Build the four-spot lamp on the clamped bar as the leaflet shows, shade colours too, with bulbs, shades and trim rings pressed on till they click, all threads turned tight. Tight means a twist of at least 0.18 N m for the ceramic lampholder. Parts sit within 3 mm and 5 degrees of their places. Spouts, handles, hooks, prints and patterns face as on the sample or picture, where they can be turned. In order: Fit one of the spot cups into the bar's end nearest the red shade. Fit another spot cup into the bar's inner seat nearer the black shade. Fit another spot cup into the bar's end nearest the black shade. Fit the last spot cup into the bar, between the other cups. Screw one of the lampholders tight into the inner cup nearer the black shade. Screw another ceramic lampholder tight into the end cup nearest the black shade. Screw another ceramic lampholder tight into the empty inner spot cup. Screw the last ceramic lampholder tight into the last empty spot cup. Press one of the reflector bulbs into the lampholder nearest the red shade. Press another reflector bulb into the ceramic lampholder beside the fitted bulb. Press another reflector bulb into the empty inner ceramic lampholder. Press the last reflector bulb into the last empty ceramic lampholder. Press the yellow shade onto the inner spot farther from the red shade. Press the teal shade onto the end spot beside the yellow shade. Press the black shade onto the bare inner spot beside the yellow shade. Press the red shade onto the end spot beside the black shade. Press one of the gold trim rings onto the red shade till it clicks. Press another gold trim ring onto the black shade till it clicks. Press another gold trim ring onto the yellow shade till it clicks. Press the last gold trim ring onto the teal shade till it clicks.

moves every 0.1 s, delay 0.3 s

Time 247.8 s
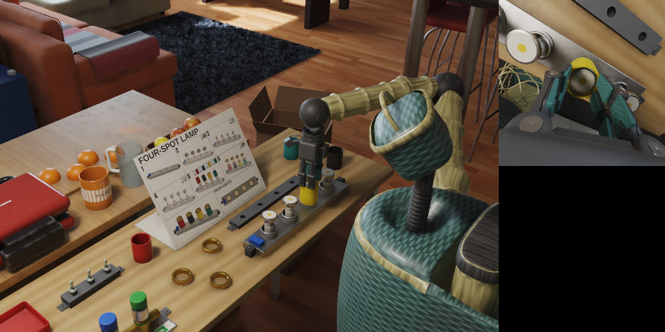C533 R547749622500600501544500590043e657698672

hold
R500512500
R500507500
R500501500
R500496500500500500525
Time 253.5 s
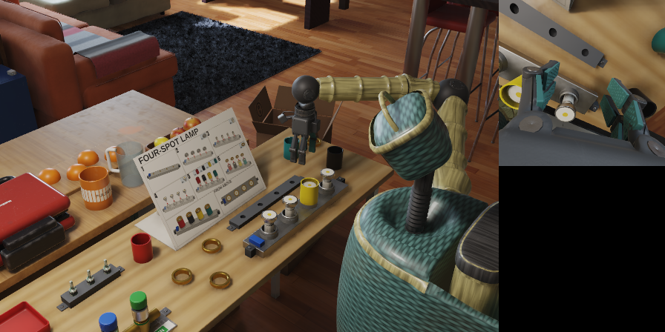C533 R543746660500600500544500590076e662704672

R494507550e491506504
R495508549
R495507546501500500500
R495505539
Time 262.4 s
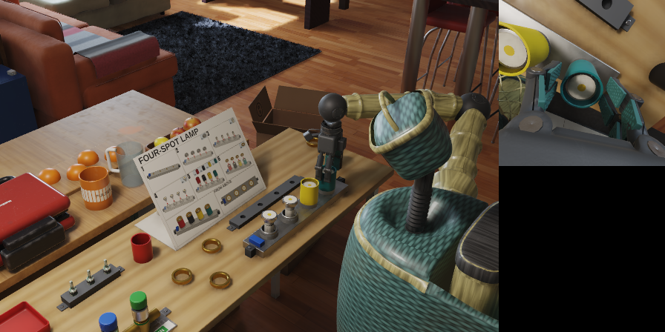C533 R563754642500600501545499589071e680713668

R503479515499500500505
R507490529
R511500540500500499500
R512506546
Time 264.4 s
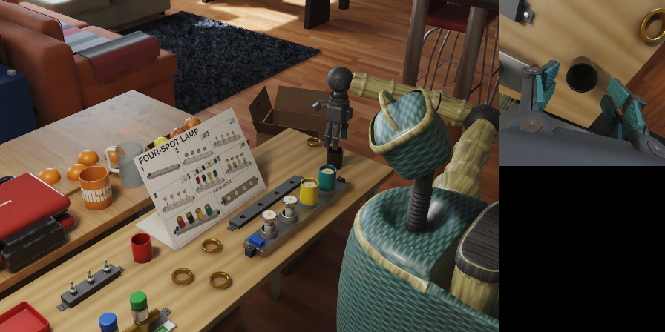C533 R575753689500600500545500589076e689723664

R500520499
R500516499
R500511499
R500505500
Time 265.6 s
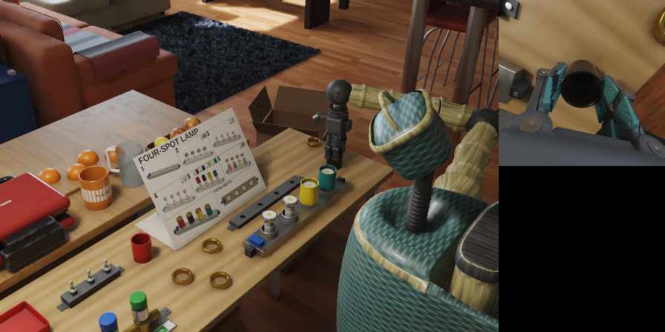C533 R575764690500600500545500589055e691726663

R500500500500500500490
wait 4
R499489499
R498477498
R494465493
R489459487
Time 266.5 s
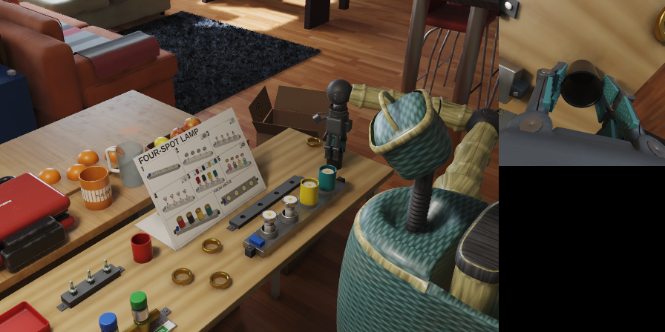C533 R575763690500600500545500589055e691725663

R480463477
R473472468
R468483463
R466490461
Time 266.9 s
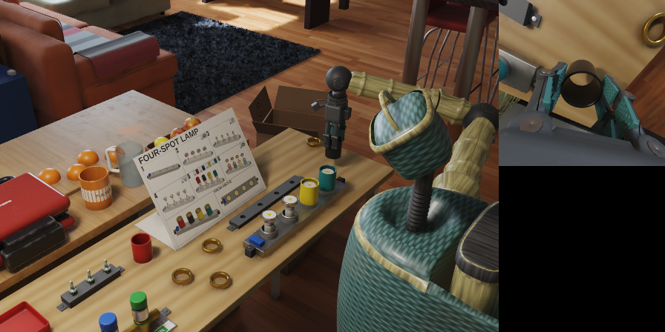C533 R571748684500600500545500589055e686719665

R465494460e471481509
R465494460
R465495460
R465494460
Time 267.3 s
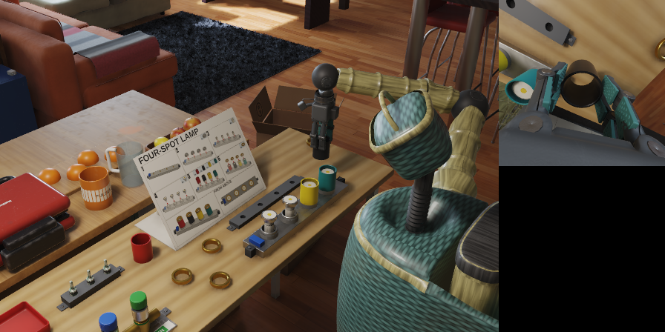C533 R557742668501600501545499589055e674709669

R465494460e464479505
R465494460e462480504
R466495459e461478502
R467495458e462478501
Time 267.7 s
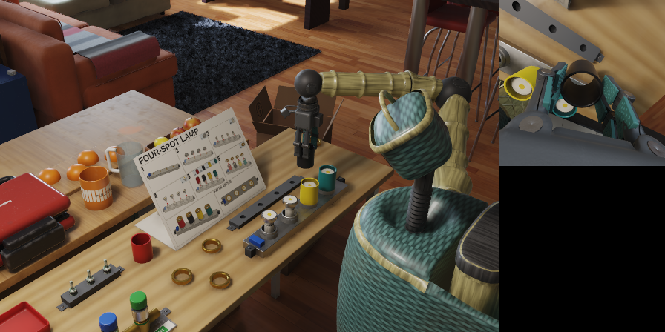C533 R542740650501600501545499589055e659699671

R470494456e461478499
R473494455e463479497
R480495454e467481495
R485496457500500501500e472483494
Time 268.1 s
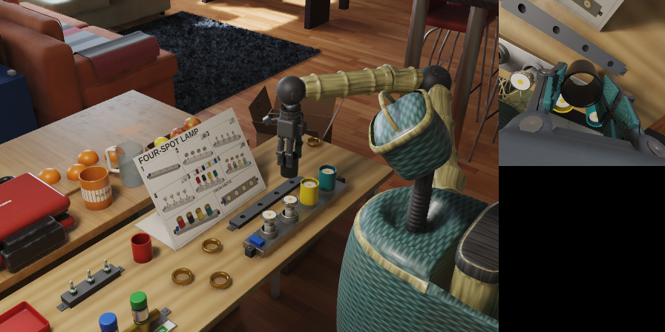C533 R528737632501600501545499589055e641689671

R491496464e479486495
R495496471e484490496
R498498480e490493497
R499499488
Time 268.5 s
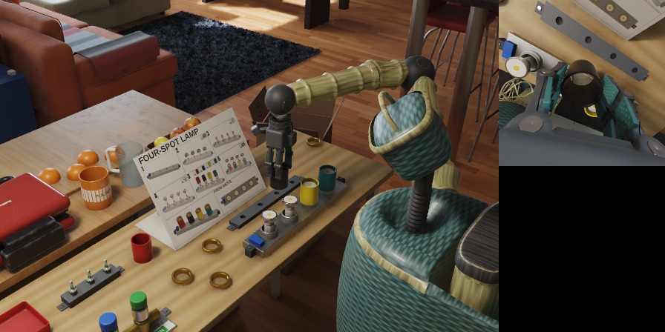C533 R522736614500600501545499589055e629681669

R500499494
hold
hold
hold
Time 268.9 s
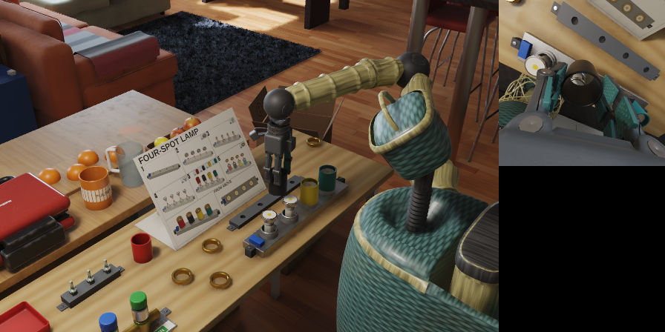C533 R522735608500600501545499589055e626679668

R507501496
R516503492
R520504490
R519506491e512506502
R513508493
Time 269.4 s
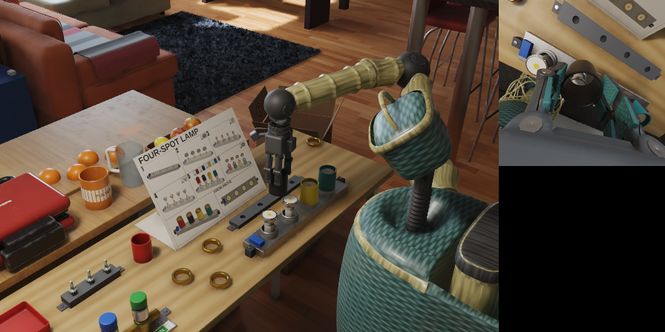C533 R525736606500600501545499589055e628679668

R507509497
R502511498
R500514499
R500519499
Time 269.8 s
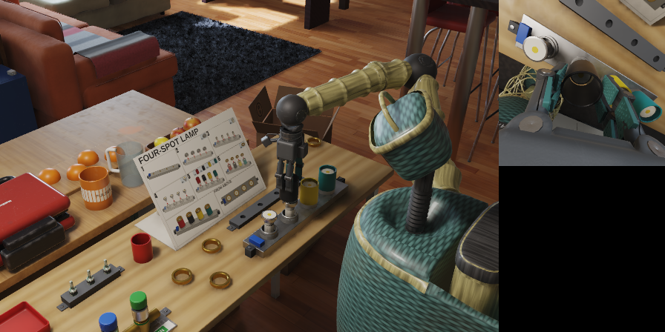C533 R531739604500600501545500589055e632681669

R500523500
R500521500e497511505
R500518499
R500514499
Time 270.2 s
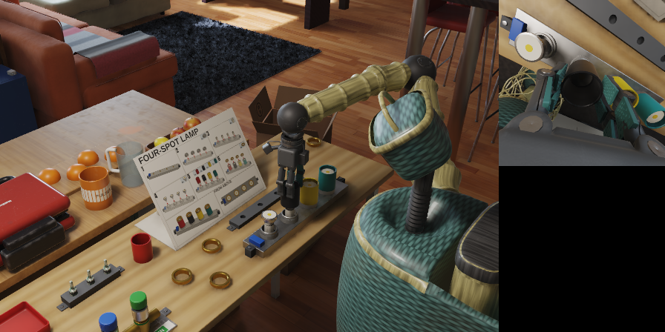C533 R531746603500600501545499589055e631683670

R500512500
R500511500
R500511500
R500512500
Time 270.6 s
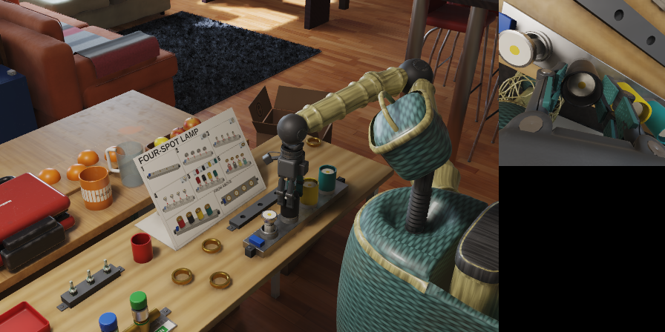C533 R531754603500600500545500589055e630686671

R500512500
hold
hold
R500506500
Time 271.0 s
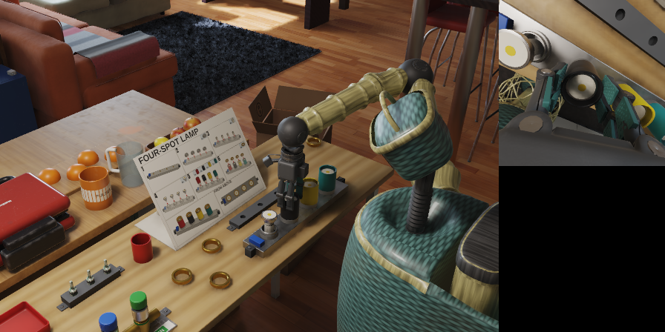C533 R531755604500600501545499589055e630686671

R500502500
R500500500
R500499500
hold
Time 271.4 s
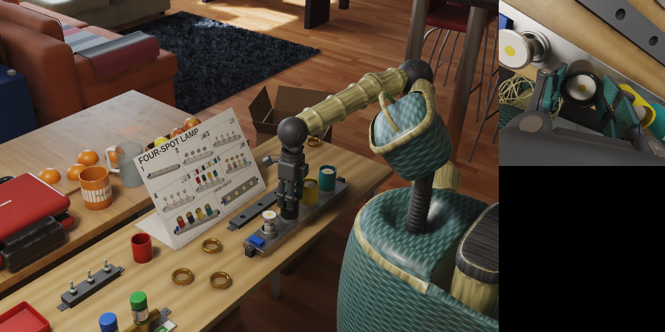C533 R531755604500600501545499589055e630686671

hold
R500499500500500500511
hold
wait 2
R499496499e499502501
